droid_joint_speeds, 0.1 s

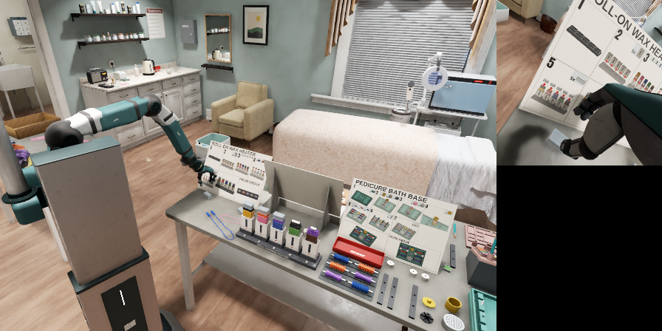R joints 83 76 80 -14 10, 153 -626 96, 11 0 -99, -3 -100 0, 47, tips 15 16 124, 21 77 125, 4 78 125. Torso joints 904. Base. Camera -1063 165 958, 65 -60 -46, -67 -74 1

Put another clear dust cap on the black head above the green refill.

[0.06, 0.28, -0.25, -0.03, -0.05, 0.51, 0.000, 0.000, 0.000, 0.000, 0.000, 0.000, 0.000, 0.000, 0.000, 0.001, 0.000, 0.000, 0.00]
